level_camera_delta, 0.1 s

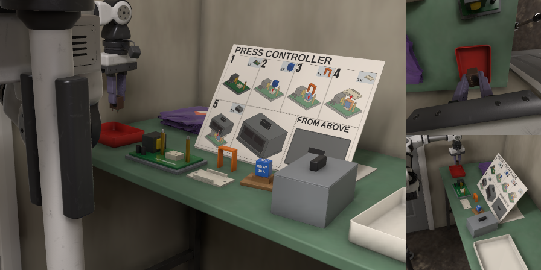R -219 276 1319, 0 100 2, -57 2 -82, 23. Base. Camera 394, 1 27 96, 100 -4 0

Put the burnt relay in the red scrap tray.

R500502500500500500478 B500500500
